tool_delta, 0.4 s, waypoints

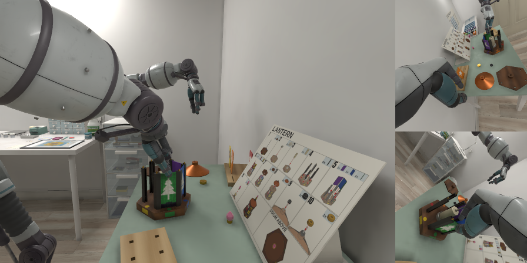R -85 221 596, 35 92 19, -15 -14 98, 4, tips 22 41 153, 24 75 155, 9 54 93. L -8 93 1120, 2 100 0, -49 0 87, 7, tips 21 -39 153, 24 -78 155, 8 -54 93. Base. Camera 371, 0 18 98, 100 -2 0

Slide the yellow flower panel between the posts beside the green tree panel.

R444412436510513511501t500499500i500501500m500500500 L469429542502483452501t500501500i499499500m500500500 B500500500
